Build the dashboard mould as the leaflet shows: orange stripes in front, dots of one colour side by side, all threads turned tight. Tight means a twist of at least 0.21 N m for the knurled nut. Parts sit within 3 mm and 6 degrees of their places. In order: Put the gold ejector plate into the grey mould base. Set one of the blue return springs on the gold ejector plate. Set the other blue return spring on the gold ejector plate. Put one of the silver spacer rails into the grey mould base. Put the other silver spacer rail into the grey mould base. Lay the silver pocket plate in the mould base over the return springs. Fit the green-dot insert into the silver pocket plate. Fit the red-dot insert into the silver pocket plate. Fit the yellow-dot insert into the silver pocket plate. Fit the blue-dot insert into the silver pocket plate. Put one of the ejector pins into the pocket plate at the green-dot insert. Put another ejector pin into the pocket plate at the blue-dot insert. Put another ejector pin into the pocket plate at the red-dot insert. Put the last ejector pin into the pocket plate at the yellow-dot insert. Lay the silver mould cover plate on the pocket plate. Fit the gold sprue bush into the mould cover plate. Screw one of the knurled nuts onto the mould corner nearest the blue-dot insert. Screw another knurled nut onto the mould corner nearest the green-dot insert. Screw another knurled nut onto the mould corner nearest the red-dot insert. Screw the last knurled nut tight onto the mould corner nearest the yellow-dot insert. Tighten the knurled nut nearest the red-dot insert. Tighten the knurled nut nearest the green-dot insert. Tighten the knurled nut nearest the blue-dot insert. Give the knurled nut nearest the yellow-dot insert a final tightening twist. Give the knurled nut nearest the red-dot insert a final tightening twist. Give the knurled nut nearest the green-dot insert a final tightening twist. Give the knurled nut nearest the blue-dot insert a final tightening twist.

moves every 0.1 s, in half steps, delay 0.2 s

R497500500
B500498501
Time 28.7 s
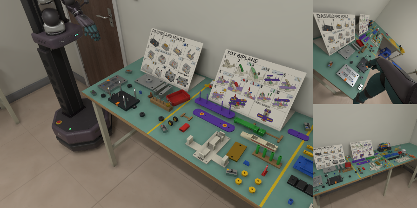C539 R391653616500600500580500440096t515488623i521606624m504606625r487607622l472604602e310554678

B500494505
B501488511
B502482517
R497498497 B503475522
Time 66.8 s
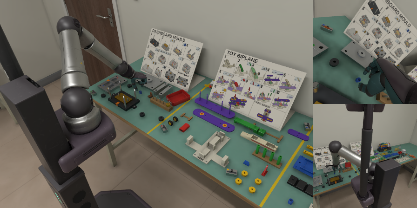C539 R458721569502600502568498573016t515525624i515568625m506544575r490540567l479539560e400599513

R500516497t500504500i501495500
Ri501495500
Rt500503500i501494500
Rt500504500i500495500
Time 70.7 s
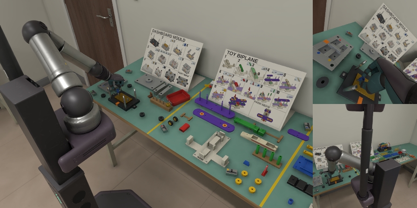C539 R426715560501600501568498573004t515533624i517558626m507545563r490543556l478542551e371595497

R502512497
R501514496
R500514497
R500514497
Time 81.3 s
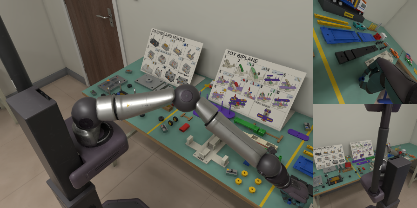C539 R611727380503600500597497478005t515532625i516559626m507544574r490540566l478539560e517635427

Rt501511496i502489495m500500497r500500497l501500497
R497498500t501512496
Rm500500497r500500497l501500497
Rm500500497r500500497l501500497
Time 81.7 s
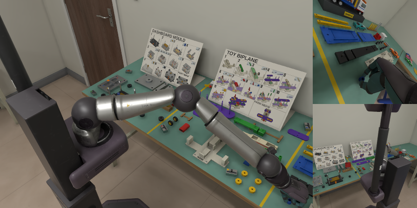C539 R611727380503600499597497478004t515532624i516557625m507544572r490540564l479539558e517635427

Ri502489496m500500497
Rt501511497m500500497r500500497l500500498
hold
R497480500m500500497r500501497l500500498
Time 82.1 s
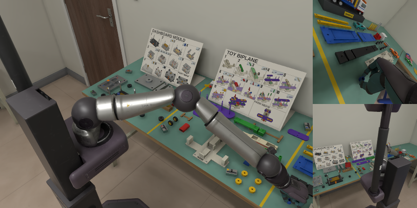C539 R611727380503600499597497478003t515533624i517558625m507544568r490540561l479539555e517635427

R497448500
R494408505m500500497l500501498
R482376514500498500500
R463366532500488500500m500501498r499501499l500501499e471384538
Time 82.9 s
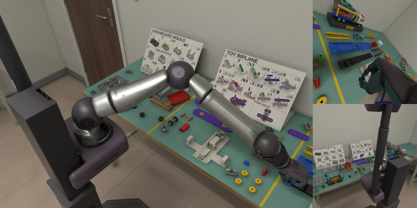C539 R605702386503600499599497485004t515533624i517557625m507545563r490541557l478540551e513616433

R381480616502450501500
R380492617502448501500
R378498616502446501500
R379500614502444501500
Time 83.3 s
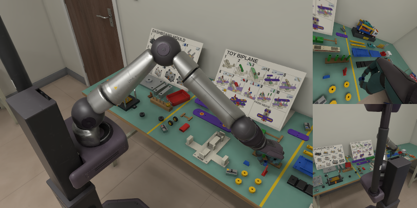C539 R587695403503600500599497512004t515533624i517557625m507545563r490543556l478541551e502595439

R382500614500442500500
R382500614500442500500
R382500614500440500500t502512497i501489497
R379500614502440501500
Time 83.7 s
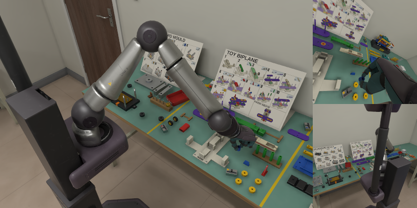C539 R567695423503600501591497542004t515533624i517557625m507545563r490543556l478541551e492583442

R379500614500438503500
R379500614500438503500
R382500614500436503500
R382500614502436501500
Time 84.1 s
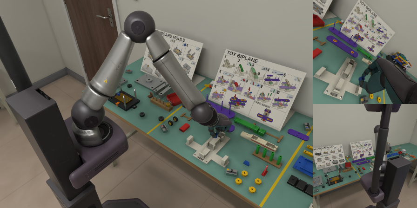C539 R548695442502600501571497570003t516534624i516558626m507545563r490543556l478541550e483576445

R382500611502436501500
R382498611502436501500
R380498613502436501500
R382498614502436501500
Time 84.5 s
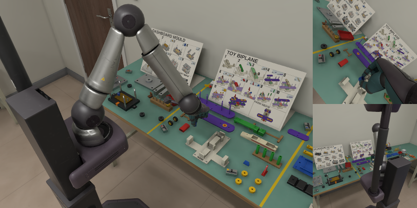C539 R528695461501600502541498591003t516534624i516558626m507545563r490543556l478541550e475571448

R382500614500438500500
R383500612500438500500
R383500610500440500500
R383498610502440501500
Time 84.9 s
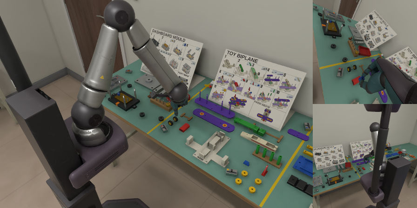C539 R508695481500600502505498600003t516534624i516558626m507545563r490543556l478541550e467569452

R384498611502442501500
R383498612502442501500
R383498612502442501500
R382498611502444501500
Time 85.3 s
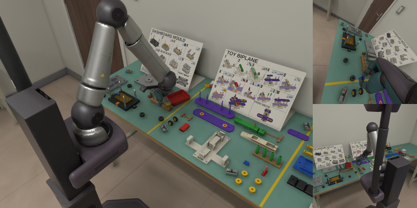C539 R489695500499600502470498596003t516534624i516558626m507545563r490543556l478541550e461568457

R382498611502446501500
R382500611500448500500
R384500611500450500500
R384504611500452500500t501510497i502487495
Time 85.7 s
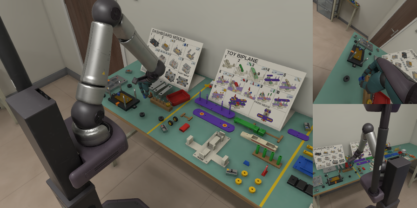C539 R467695521498600502438498579003t516534624i516558626m507545563r490543556l478541550e453571467

R384510611502454501500
R397528598502460501500
R419554574502470501500
R448578546502480501500
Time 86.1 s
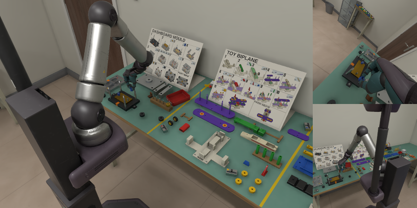C539 R450696538498600501421498561004t516533624i516557626m507545563r490543556l478541550e448575475

R474594521
R491584506
R500554497
hold
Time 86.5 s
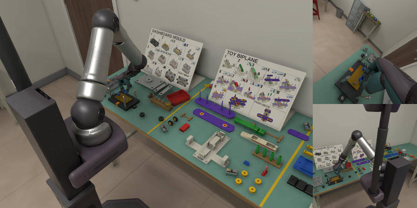C539 R441709546497600501414497552004t516533624i516557626m507545563r490543556l478541550e447586486

hold
hold
hold
hold
hold
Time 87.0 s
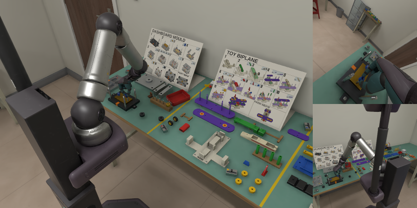C539 R441714546497600501414497552004t516533624i516557626m507545563r490543556l478541550e449590490

hold
hold
R502498497
Re507500498
hold
R501498496
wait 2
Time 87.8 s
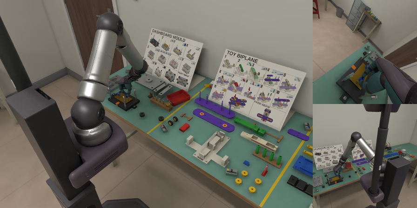C539 R441714546497600501414497552004t516533624i516557626m507545563r490543556l478541550e450590489

hold
R501500498498500499500
R503504500497500498500
R504508501
R503510500
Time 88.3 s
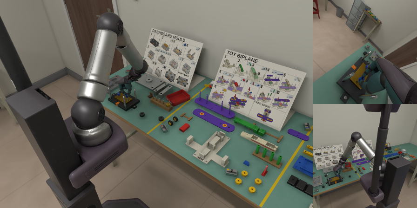C539 R441714546498600501414497552004t516533624i516557626m507545563r490543556l478541550e450590489

R501512498t500511497i502489496
R500512497
R500514497
R501514498
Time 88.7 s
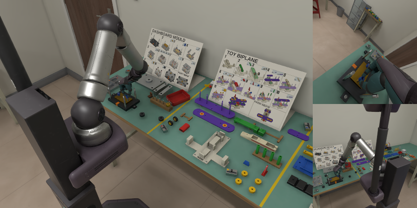C539 R442716546498600500414499552004t516533624i516557626m507545563r490543556l478541550e449592490

R501514498500500500500
R501512498
R501512496
R501512496
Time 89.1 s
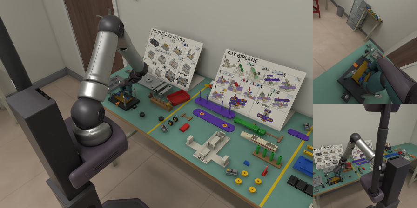C539 R442719546498600500414499552004t515533624i516557626m507545563r490543556l478541550e450593491

hold
hold
R500500497
hold
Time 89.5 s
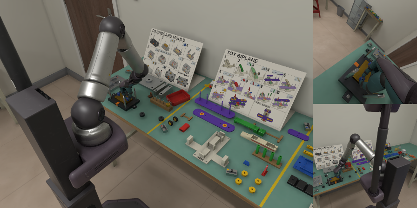C539 R442721546498600500414499552004t515533624i516558626m507545563r490543556l478541550e451595492

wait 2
Rt501509497i501492497
R501500498t500503499i500497499
Rt500499500i500501500
R501494498t500499500i500501500
R500464497t500497500i500503500
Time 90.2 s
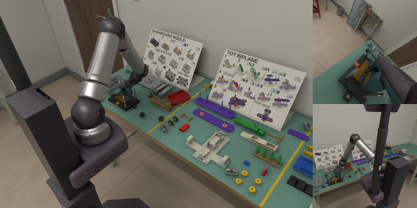C539 R442721546498600500414499552005t515532624i516558626m507545563r490543556l478541550e451595492

R500426497t500494500i499507500m500500501r500499501l500500501
R500388500t500482500i499519499m500499505r500498504l501498503
R503372502t500474500i499528500m500499504r500499503l500499504
R513392520t500480500i500522500m500499507r500499506l501498504
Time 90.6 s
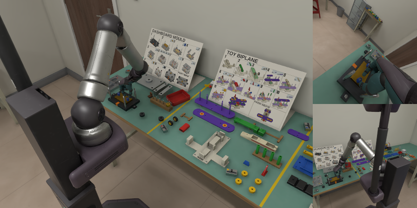C539 R442714546498600500414499552013t515527624i516564626m507545563r490542557l478541551e449592491

R522426534i500511500m499500506r500499505l501499505
R522462531m499500506r500500504
Rr500500502l500500503
Rr500500502
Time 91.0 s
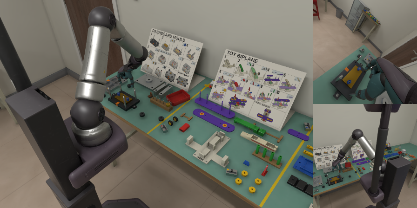C539 R444697550498600500414499552047t515505624i515589626m506544572r490541563l479539557e445583484

hold
Rr500499501
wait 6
Ri500501500m500500501
Rt500496500i502505500m500501512
Rt500491500i505511500m499512533
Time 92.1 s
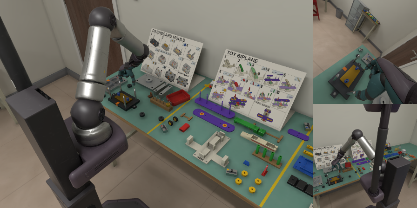C539 R445697552498600500414499552048t515504624i515589626m506544574r490540566l478539559e445583485

Rt500486499i506514499m499541546
Rt500488498i507511498m501555535
Ri504505499m502548516
Rm501526502
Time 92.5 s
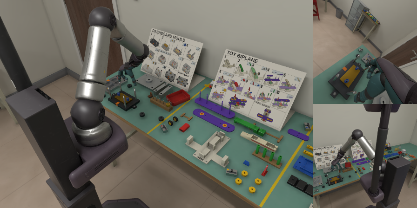C539 R445697552498600500414499552079t515492624i521603625m505568618r490540566l478539559e445583485

hold
hold
Rm500501500
hold
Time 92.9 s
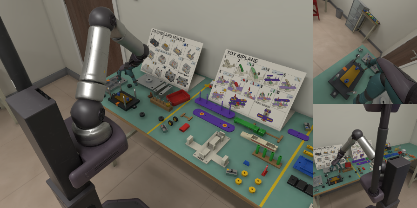C539 R445697552498600500414499552096t515488623i523606624m506606625r490540566l478539559e445583485

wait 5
R532500514500504500500t500517502i500490501m500489500
R568500529500508500500t500518502i500489501m500487500e534528515
R608500546502514501500t500516501i500487500m500488500
R628502553502520501500t500512500i500489500m500488500
R638506559503522502500t500514500i500488500m500488500
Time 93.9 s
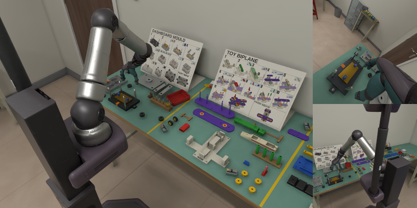C539 R454697556498600500416499555074t515505625i523593625m506594625r490540566l478539559e449587487

R638518559504524501500t500515500i500488500m500488500
R629544554503524500500i500488500m500488500
R612570547503522500500t500502500i500489500m500489500
R579586532503516500500t500502500i500495500m500495500
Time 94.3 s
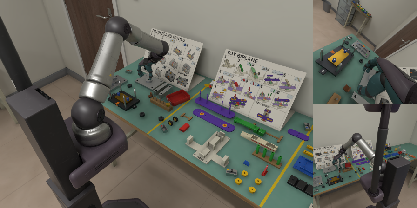C539 R474699565497600501423497564046t515519625i523580625m506580625r490540566l478539559e456595490

R547586518503510500500t500499500i500499500m501500500
R520560507t501505499i500498499m500499499
Rt501500500i500499500m501500500
Rt500504499i500498500m500498500
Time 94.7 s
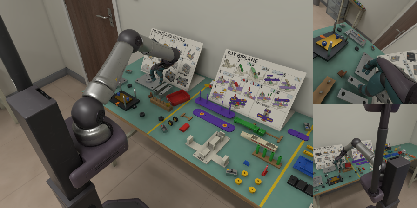C539 R487714571497600502429497571036t515522624i523572625m506573625r490540566l478539559e466613496

R500500497t500507499i500496500m500496500r500500498l501501498
Rt499500500i500499500m500498500r500500501l500500501
Rr500500501l500500501
Rt500496501
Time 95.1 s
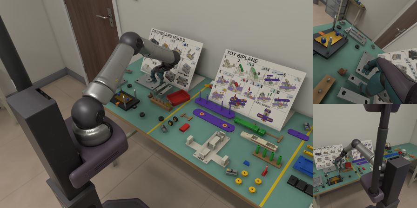C539 R487715571497600502430497571028t515527623i523569625m506570625r490540565l479539558e466614496

hold
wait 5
R500518497e510514500
R500538497
R500552497
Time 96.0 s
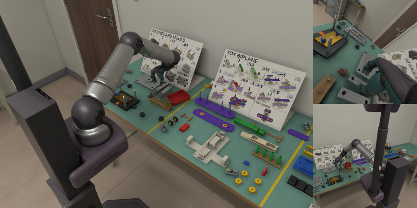C539 R487715571498600502430497571033t515523624i523570625m507571625r490540566l478539560e466614496

R500550497t500506500i500496500m500496500
R498540496
R500528497t500506500i500496500m500496500
R500516497t500500499i500496500m500496500
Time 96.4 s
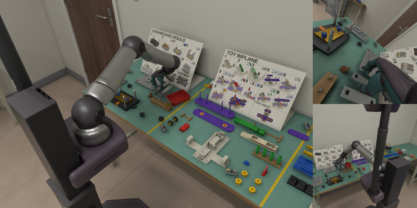C539 R487723571497600502429497571028t515526625i523568625m507569625r490540566l478539560e468619497

Rt500499499i500496500m500496500
Rt500499500i500501500m500496500
Rt500499500i500499500m499500500
Rt501510498i500495499m499497499r500500499l501500499
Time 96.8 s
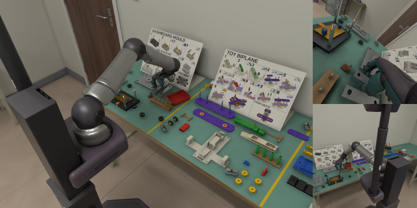C539 R487726571497600502430497571023t515527624i523564625m507564625r490540566l478539560e468621497

Rt502519494i499490497m499493497r500500497l501500497
Rt502525492i498488496m500489495
Rt502523492m500489495r500500497l501500497
Rt502523492i498487496m500489495r500500497l501500498
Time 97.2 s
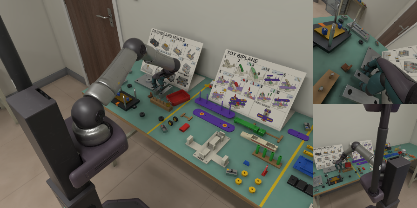C539 R487726571498600502430497571019t515529624i523563625m506563625r490540564l479539557e468621497

Rr500500497l500500498
Rr500500497l500500498
hold
R500480497r500501497l500501498
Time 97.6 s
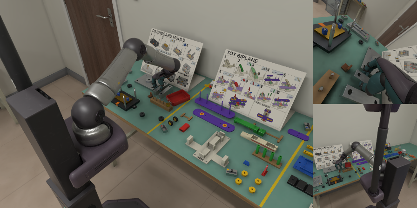C539 R487726571497600502430497571019t515529624i523563625m507563625r490540560l479539554e468621497

R500448497
R494408498
R482378497r499501499l500501499
R457368490e461398476
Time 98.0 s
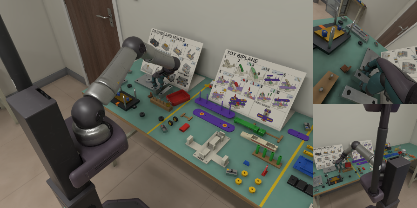C539 R487722571497600502430497571019t515529624i523563625m507563625r490541558l479540553e468620497

R428376486500498500500e449394472
R400398483r500501499l500501499
R377426480
R363454480500498500500
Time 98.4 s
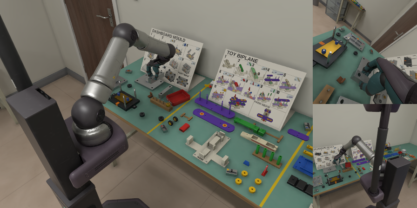C539 R480702570498600503429497571019t515529624i523563625m507563625r490541557l478541552e462603493

R358476476
R358488476500496500500
R355494476
R352498477
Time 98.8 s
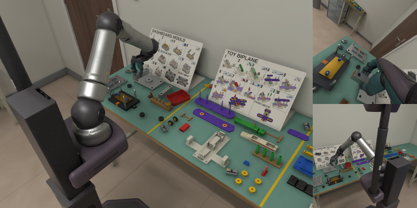C539 R457694567498600502429497570019t515529624i523563625m507563625r490542556l478542551e449589489

R351502476500498500500e445472484
R362510477
R378518479
R412520484
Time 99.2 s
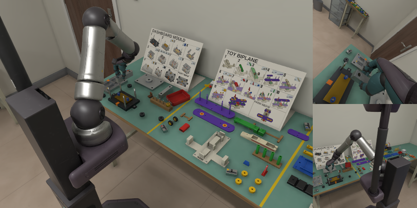C539 R432694563498600502428497569019t515529624i523563625m507563625r490542556l478542551e439583485

R448514489
hold
hold
hold
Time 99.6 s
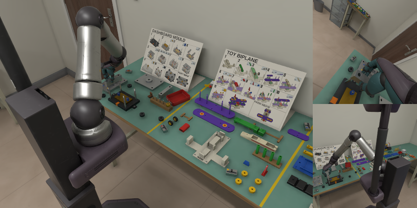C539 R418698561498600502427497569019t515529624i523563625m507563625r490542556l478542551e433582485

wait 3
R500500497500498500500
R500504497503496500500
R500508497
R502510497
R502512497501498498500
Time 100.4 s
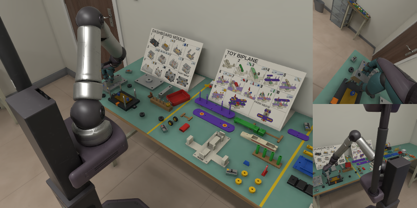C539 R418698561498600502427497568019t515529624i523563625m507563625r490542556l478542551e433582485

R501512496
R500512497
R500512497
R500512497
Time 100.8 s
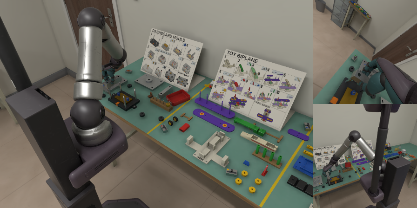C539 R418701561498600503426496567019t515529624i523563625m507563625r490542556l478542551e434583486

R500512497
R500512497
R500512497
R500512497
